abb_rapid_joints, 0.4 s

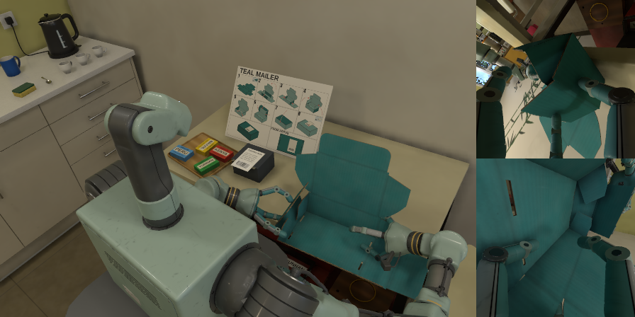R joints 35 28 -26 65 130 -97 -34, 537 -138 45, 2 90 -44, 38 40 83, 85, tips 0 -38 145, 40 24 146, -57 35 145. L joints -1 7 2 123 89 -90 -45, 427 64 97, 47 -81 -35, 19 48 -85, 102, tips 0 49 146, 71 -41 146, -40 -21 144. Torso joints 399. Base. Camera -177 -408 951, 53 56 -63, 66 -74 -11
T_ROB_R: MoveAbsJ [35.5,27.9,-26.3,65.0,129.6,-97.2,-33.5], vmax, fine, tool0;
T_ROB_R: g_MoveTo 84.9;
T_ROB_R: Set_thumb [0.0,-37.7,145.2];
T_ROB_R: Set_index [40.4,23.9,146.2];
T_ROB_R: Set_middle [-56.6,35.4,145.4];
T_ROB_L: MoveAbsJ [-1.3,7.1,1.7,123.1,89.0,-89.9,-45.1], vmax, fine, tool0;
T_ROB_L: g_MoveTo 101.8;
T_ROB_L: Set_thumb [0.0,48.8,146.4];
T_ROB_L: Set_index [71.5,-41.1,146.3];
T_ROB_L: Set_middle [-40.1,-21.3,143.7];
Set_torso [398.6];
Set_base [0.0,0.0,0.0];

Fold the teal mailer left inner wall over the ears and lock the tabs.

T_ROB_R: MoveAbsJ [35.2,27.0,-25.9,62.1,129.3,-97.4,-35.8], vmax, fine, tool0;
T_ROB_R: g_MoveTo 94.3;
T_ROB_R: Set_thumb [0.0,-53.6,147.2];
T_ROB_R: Set_index [40.7,24.2,146.2];
T_ROB_R: Set_middle [-55.1,33.8,145.2];
T_ROB_L: MoveAbsJ [-6.1,1.9,2.3,126.8,82.4,-88.1,-57.6], vmax, fine, tool0;
T_ROB_L: g_MoveTo 100.9;
T_ROB_L: Set_thumb [0.0,48.6,146.4];
T_ROB_L: Set_index [71.4,-41.2,146.4];
T_ROB_L: Set_middle [-40.0,-21.1,143.7];
